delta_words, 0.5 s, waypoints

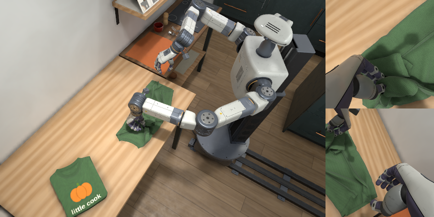R 74 925 885, 7 100 2, -98 7 -20, 34, tips 15 22 125, 21 72 126, 4 72 125, -12 72 122, -27 74 109. L -41 1066 608, 49 85 -19, 79 -53 -31, 0, tips 15 -39 125, 22 -53 126, 4 -52 126, -13 -47 122, -28 -49 109. Base. Camera 1917, 6 83 56, 100 -7 0

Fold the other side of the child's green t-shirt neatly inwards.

R right 0 open 1t500500500i500500500m500501501r500500500l500499500 L left 1 down 3 tipaway 0t504468485i497518492m500509495r500499500l500499500 B500500500
